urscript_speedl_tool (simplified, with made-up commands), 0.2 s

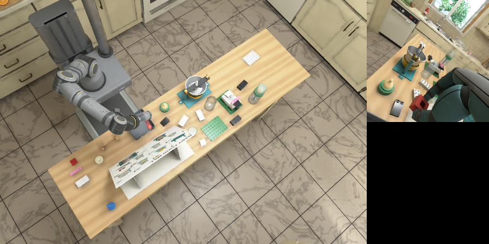R -95 1282 447, 6 98 18, 89 -13 43, 9, tips 14 24 104, 13 53 105, 6 38 52. Base. Camera 1500, 6 95 32, 100 -7 0

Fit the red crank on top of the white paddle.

speedl(in_tool([0.009, 0.118, 0.011, -0.10, -0.12, 0.55]), a=5)
rq_move(255)
set_thumb([0.000, 0.000, 0.000])
set_index([0.000, 0.000, 0.000])
set_middle([0.000, 0.000, 0.000])
set_base([0.000, 0.000, 0.00])
